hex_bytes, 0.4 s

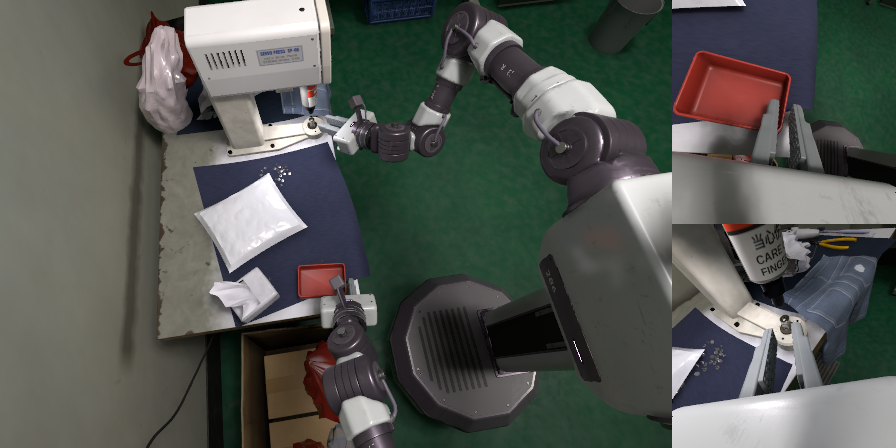R -40 799 616, -74 39 55, 60 0 80, 20. L 16 845 204, -4 71 71, 100 0 5, 15. Camera 868, -1 92 38, 100 1 0

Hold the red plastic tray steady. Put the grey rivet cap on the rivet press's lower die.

7F17DB6E17FE7FF7F46B48317FA79E800800800B62
